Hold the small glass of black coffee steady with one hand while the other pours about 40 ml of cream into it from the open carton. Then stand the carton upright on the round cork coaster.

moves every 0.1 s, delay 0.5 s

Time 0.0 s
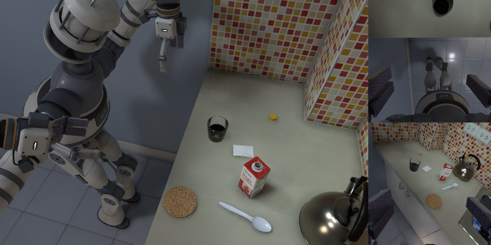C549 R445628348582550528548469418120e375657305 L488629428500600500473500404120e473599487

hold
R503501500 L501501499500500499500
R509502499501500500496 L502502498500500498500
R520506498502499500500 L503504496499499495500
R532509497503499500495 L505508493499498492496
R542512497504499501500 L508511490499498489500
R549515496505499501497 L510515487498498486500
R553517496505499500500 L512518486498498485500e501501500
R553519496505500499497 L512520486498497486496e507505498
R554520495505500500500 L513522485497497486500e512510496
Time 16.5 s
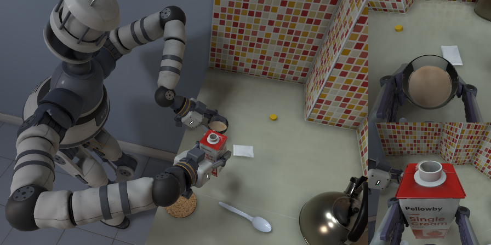C549 R518658359555541572581493442054e421634310 L529687405579560492490500400069e489620468

R490523493
R496515497
R499508500
hold
R500500500500500501500
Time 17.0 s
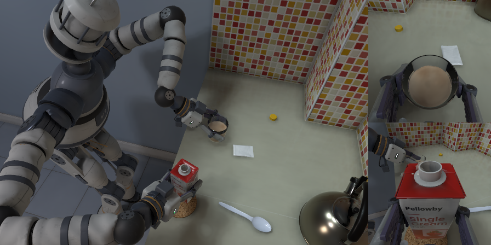C549 R499671345554541573581500441054e402644303 L529687405579560492490500400069e489620468

hold
hold
R501502501
R501504501
R501507501
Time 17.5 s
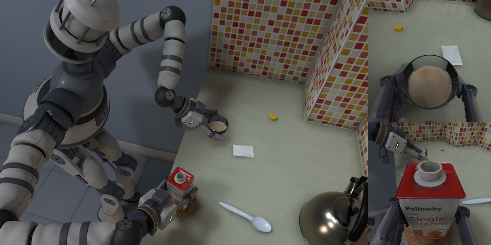C549 R498676344553542574581500442054e400647303 L529687405579560492490500400069e489619468

R500509501
R500509501
R500507501
R500504500
R500503500
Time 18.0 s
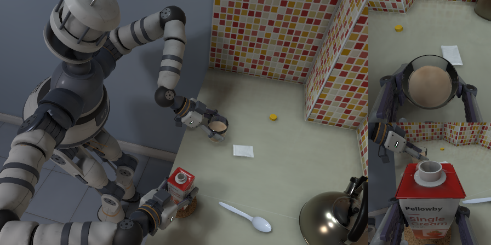C549 R498677344553542574581500442054e400647303 L529687405579560492490500400069e489619468

hold
hold
hold
hold
hold
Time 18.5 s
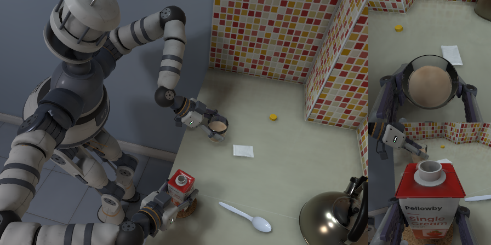C549 R498681345553542574581500442054e401647303 L529687405579560492490500400069e489619468

hold
R500500500
hold
hold
hold
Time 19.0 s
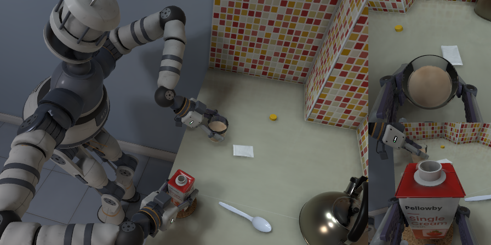C549 R498681345553542574581500442054e401647303 L529687405579560492490500400069e489620468

hold
hold
hold
hold
R500500500500500500516 L500500500500500500515
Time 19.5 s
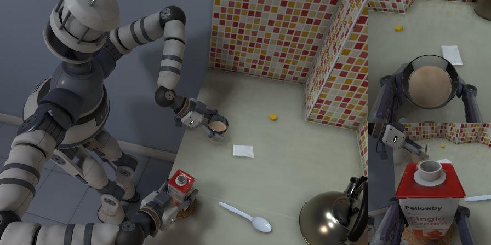C549 R498681345553542574581500442054e401647303 L529687405579560492490500400069e489619468

hold
hold
hold
hold
hold
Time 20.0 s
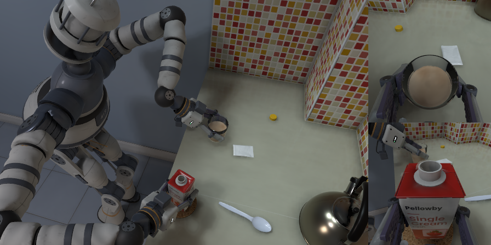C549 R498681345553542574581500442054e401647303 L529687405579560492490500400069e489619468

R500500500500500500516 L500500500500500500514
hold
hold
hold
R500500500500500500504 L500500500500500500504
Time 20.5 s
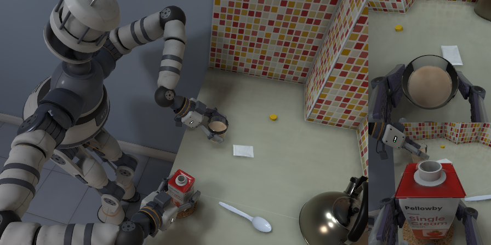C549 R498681345553542574581500442070e401647303 L529687405579560492490500400084e489619468

R498499497 L496497501
R496496494 L491493501
R491489488499500501500 L481485502500500503500
R487482483497500502500 L472477503501500506500
R485475479495500504500 L465469504502500511500
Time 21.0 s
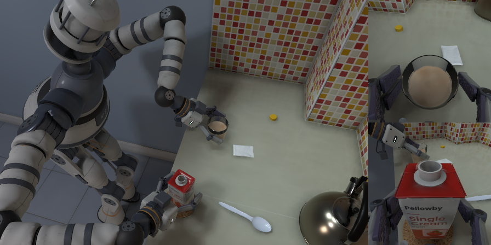C549 R498681345553542574581500442089e401647303 L529687405579560492490500400101e489619468

R483471477492500505500 L462465503502500515500e488480515
R483469477490500507500 L468469503502500516500e491486514
R484468477489500508500 L476476502501500514500e494491510
R487472481490499508500 L484485502501499510500e496495505
R490477486492499507500 L490490501501500506500
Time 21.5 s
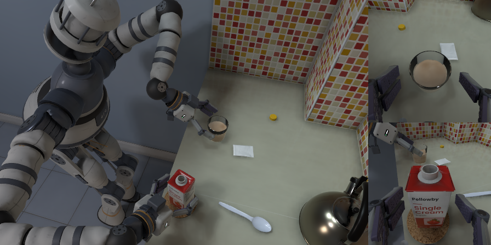C549 R494675339552545572581500441090e397647303 L520679406576565492490500401102e486615470

R494486491494500505500 L496496500501500503500
R497490494496500503500
hold
hold
hold
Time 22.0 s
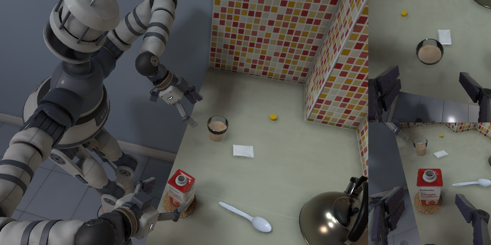C549 R486660328546562564581500442090e395642303 L507667407560580494490500400102e482607476

L499500500
hold
hold
hold
hold
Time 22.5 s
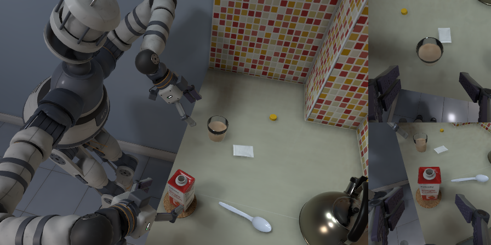C549 R485657326543566561581500442090e397639304 L507666407559581494490500401102e482607476

hold
hold
hold
hold
hold
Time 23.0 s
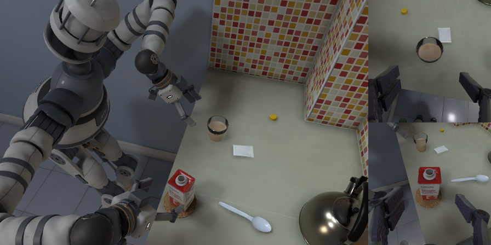C549 R485657326543566561581500442090e397639304 L506666407559581494490500401102e481607476

hold
hold
hold
hold
hold
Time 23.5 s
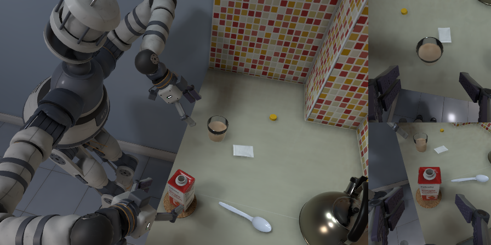C549 R485657326543566561581500442090e397639304 L506666407559581494490500401102e481607476

hold
hold
hold
hold
hold
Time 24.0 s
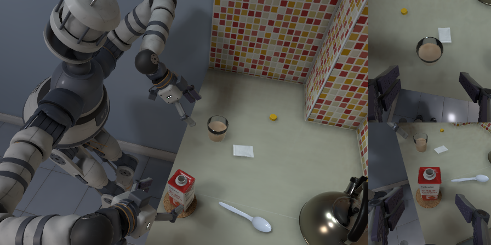C549 R485657326543566561581500442090e397639304 L506666407559581494490500401102e481607476

done
